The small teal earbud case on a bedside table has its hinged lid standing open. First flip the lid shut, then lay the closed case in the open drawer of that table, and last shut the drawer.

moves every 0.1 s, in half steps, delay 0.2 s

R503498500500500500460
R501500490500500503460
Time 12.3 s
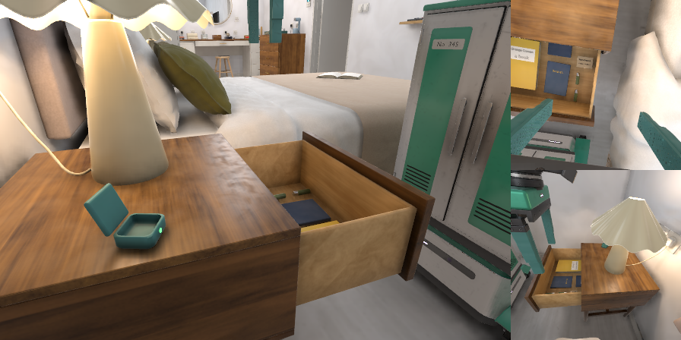C524 R506500432500600500467500594128e569344425

R499506473501502506460
R500514448502504507500
R499522423502506510460
R499526408503508513460
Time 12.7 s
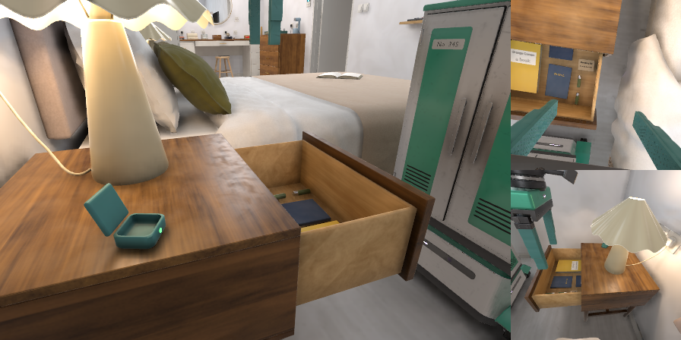C524 R506501426497600501468498595088e569344422

R498530399503508515460
R497530398503508515468
R496530395503508515500
R497528398503508515500
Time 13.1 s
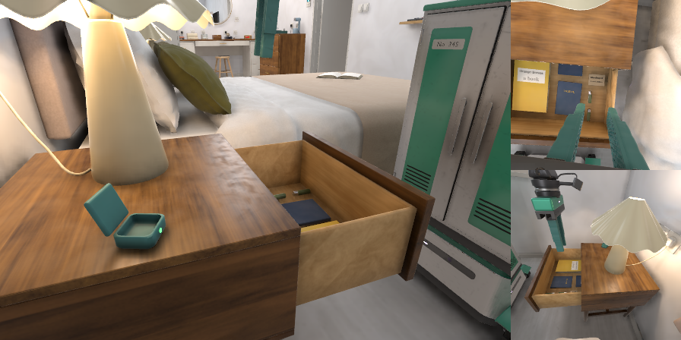C524 R505508406487599503474494596016e568347410

R496530395503506515500
R494528398503508515500
R490526400502508517500
R482526397503510518500
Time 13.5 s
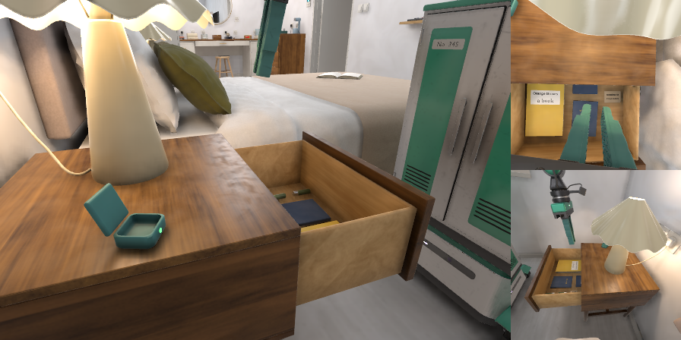C524 R504514384477597507481489597016e568353395

R473524402505510519500
R467524399503510521500
R459520409503510521500
R450520406503508518500
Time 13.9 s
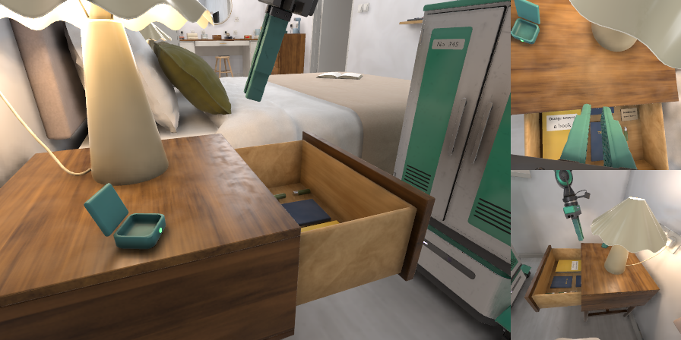C524 R498520363465593511490484598016e568363379

R445518410504506514500
R438516415503506513500
R432514419501506511500
R425512427501506511500
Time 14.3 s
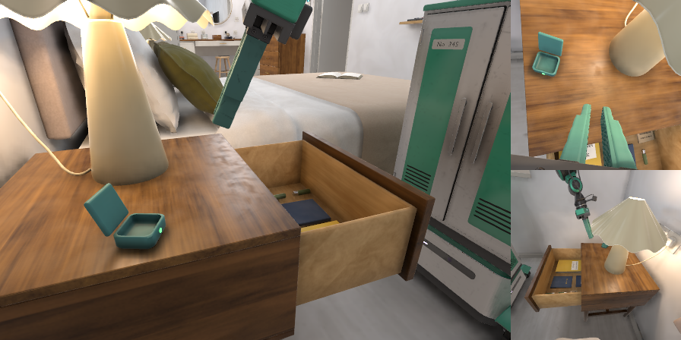C524 R486525343457589516497481598016e568377364

R420510430503504513500
R418506439503504513500
R417504444501504511500
R430502459499504510500
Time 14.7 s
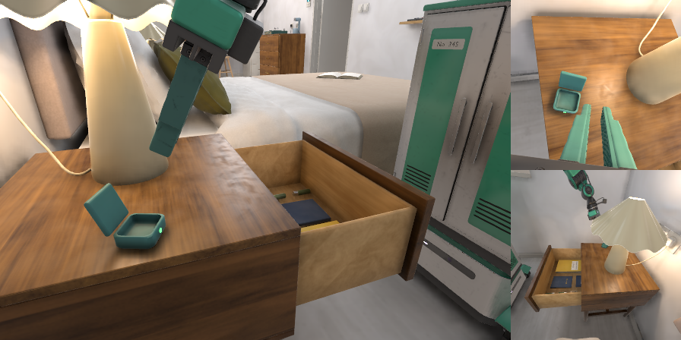C524 R469528328451585519503479598016e567395355

R452500473501502508500
R473496488
R491496495
hold
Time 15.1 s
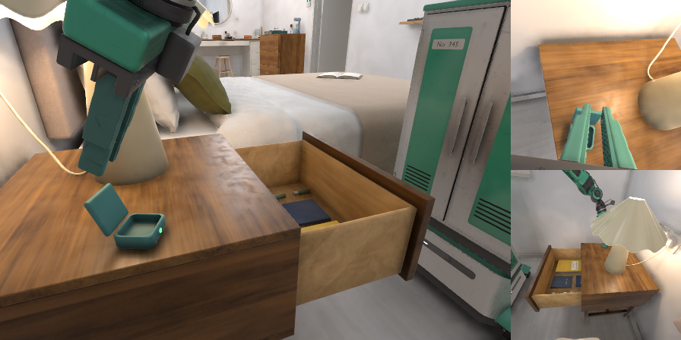C524 R458528321447582521506479597016e566409352

hold
hold
R503498503
hold
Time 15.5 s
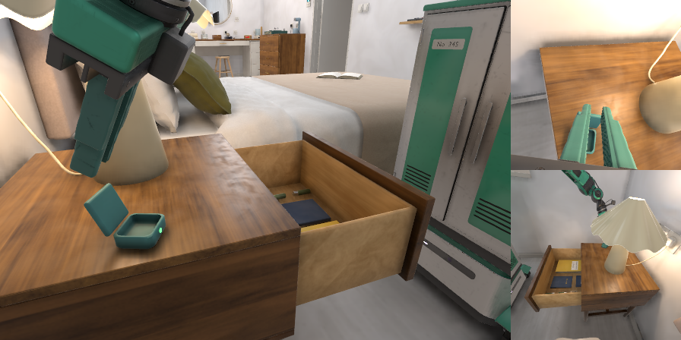C524 R457528321447582521506479598016e565409352

R505496504
hold
hold
hold
R486508504
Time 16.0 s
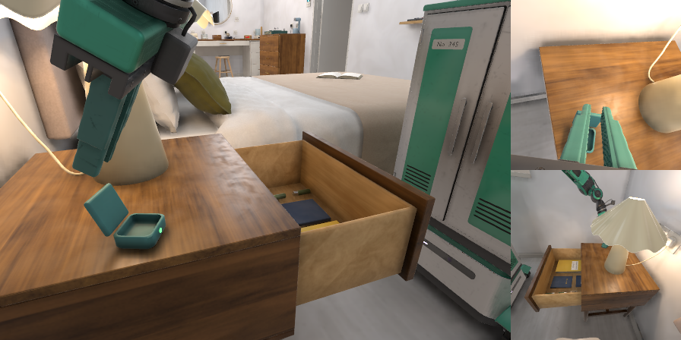C524 R458528321447582521506479598016e565409352

R472522505
R467534509
R469536506
R479538506
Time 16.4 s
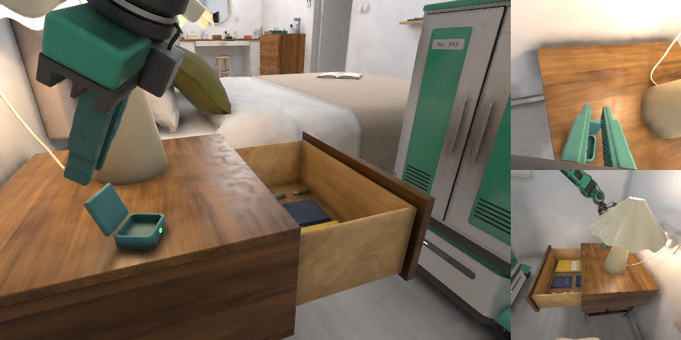C524 R453532322447582521506479598016e563416352

R496532502
R510512501
R522496502
R526484501497500500500
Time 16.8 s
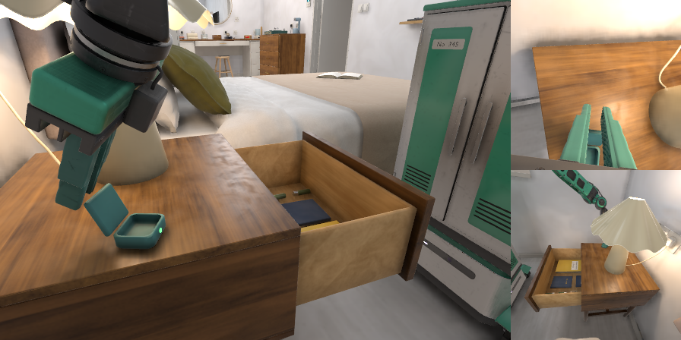C524 R450539322447582521506479598016e562424353

R528488500497500497500
R533492501494502492500
R537498502489502485500
R540506502485502480500
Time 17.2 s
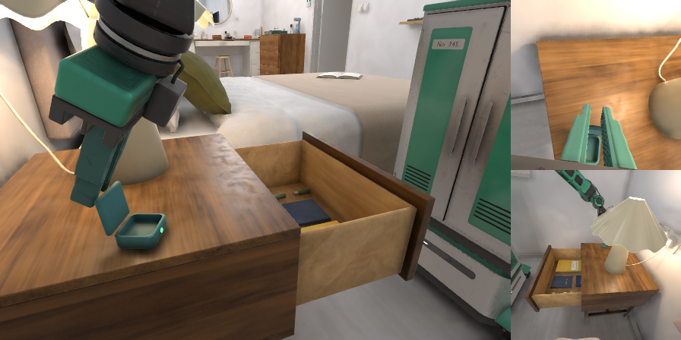C524 R456537322449584519506481598016e563416353

R538512501485502480540
R541524501485502480540
R538530501487502481540
R526522501492502488540
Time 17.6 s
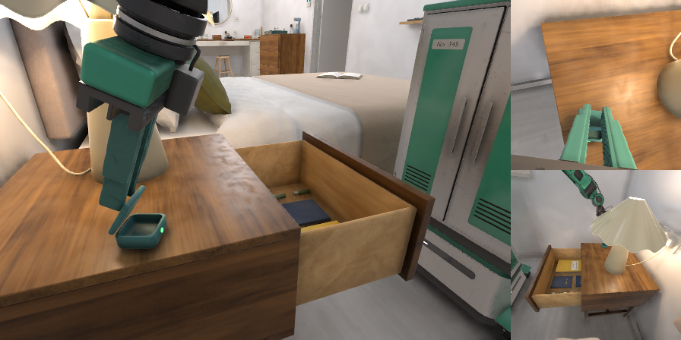C524 R464541321461591511505491599018e558409360

R512506502497500495522
hold
hold
hold
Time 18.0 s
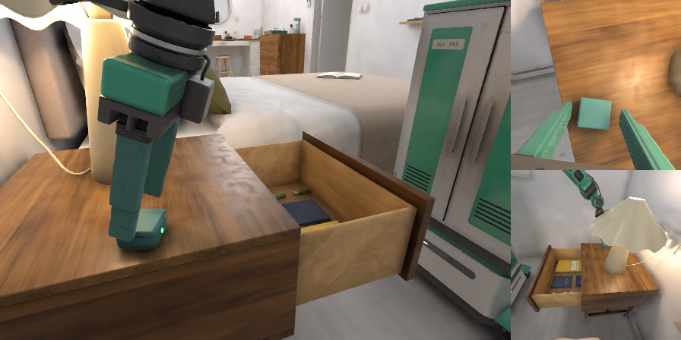C524 R467544322466594507505494600071e556409362

hold
R502510501495500496500
R503522500492498491500
R503528503492498488500
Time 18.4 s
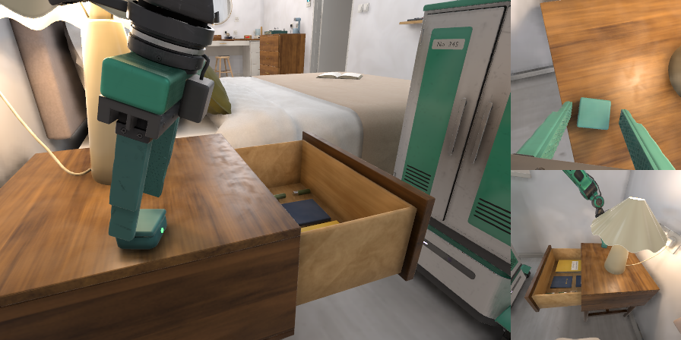C524 R467545321467594506505495600071e555409363

R504522498492498491474
R500514503495498493500
R503506500
R502502501
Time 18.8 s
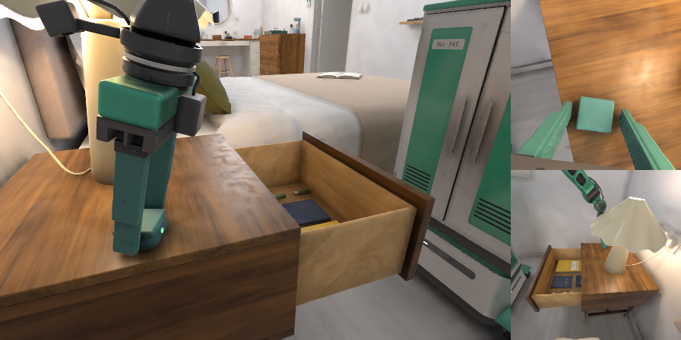C524 R467550321474597501503500600071e551414367

hold
hold
hold
R503498503499500502494
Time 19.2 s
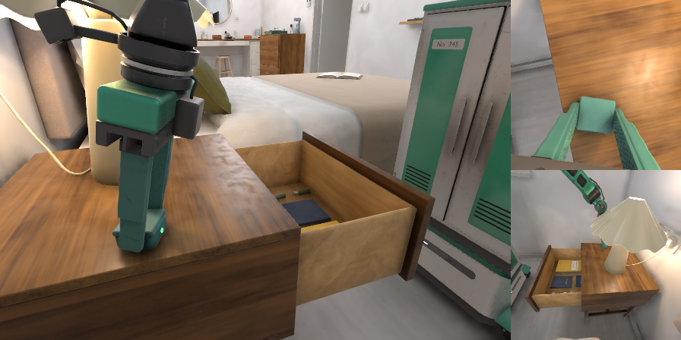C524 R467550321475597501503500600049e551414367

hold
hold
hold
R507480504500506500500
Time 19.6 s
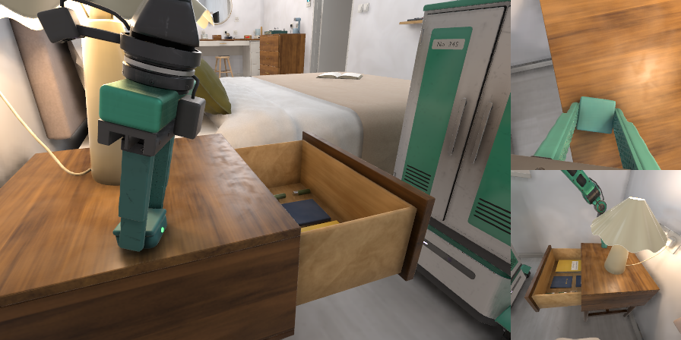C524 R467550321474597501503500600049e551414367

R515462507500512500500
R531454518500516500500
R550468534500520500500
R570480548500522500500
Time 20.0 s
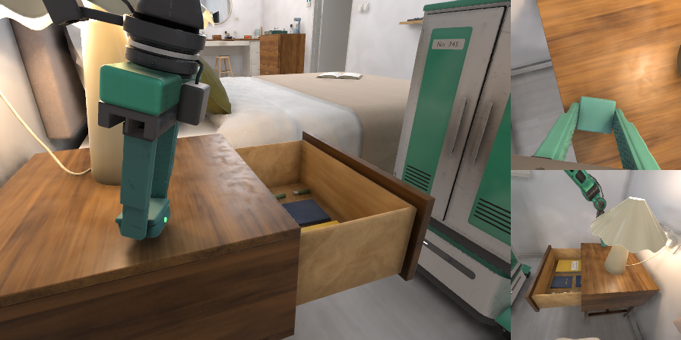C524 R470545323474597502510500600049e552407368

R586490556501524498500
R595492564501524498500
R599494565501526498500
R598494566500526500500
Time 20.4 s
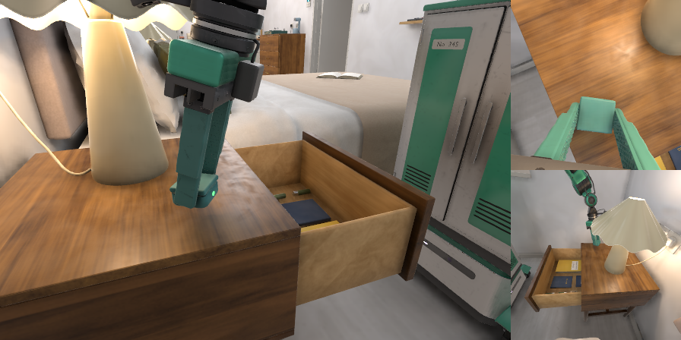C524 R487542334475597506526500596049e554392373

R598496564501526498500
R595496567501526498500
R590500570501526498500
R584504581500528500500
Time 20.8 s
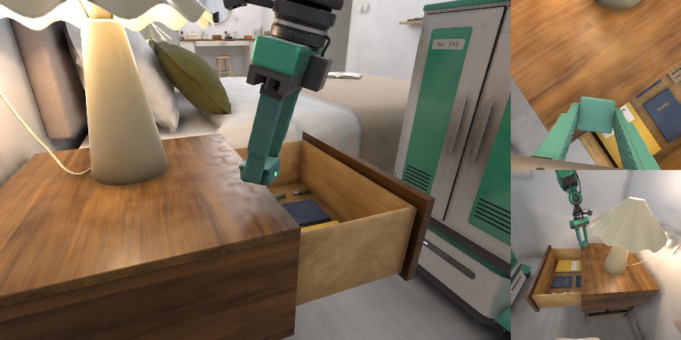C524 R507542348476597511544500590049e556382377

R569512589501530498500
R547522599501530498500
R528530604501528498500
R510536610500528500500
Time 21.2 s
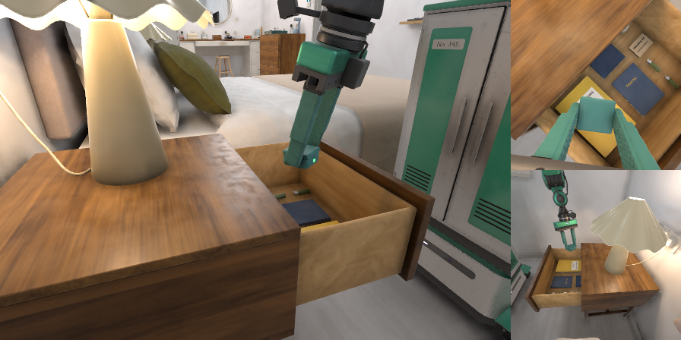C524 R522545366479597516562500578049e554379383

R492536606500526500500
R482538605500524500500
R482540605500524500500
R481540607500526500500
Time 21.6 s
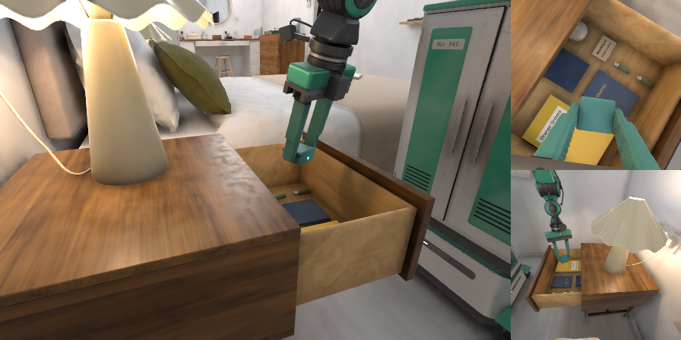C524 R521553389483597520576500565049e546384394

R481540601500526500500
R481544594500526500500
R485552584500526500500
R486560567500522500500
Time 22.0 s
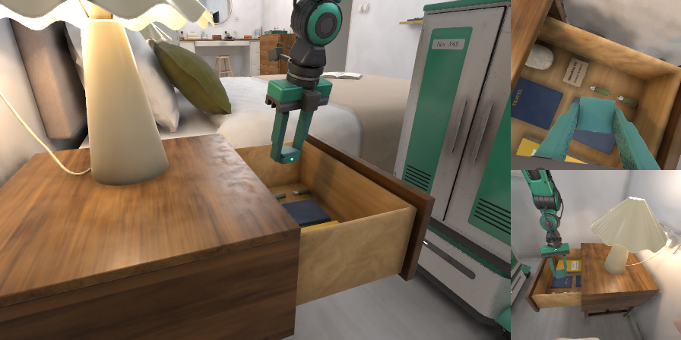C524 R517562410488597523587500549049e539392407

R488562552500520500500
R492554538502516501500
R494538523500510503500
R497518510
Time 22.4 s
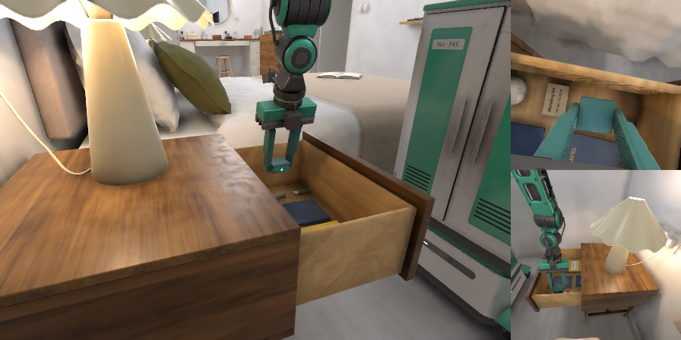C524 R515575422492597524594499535049e534405414

R502504504500502500500
hold
hold
hold
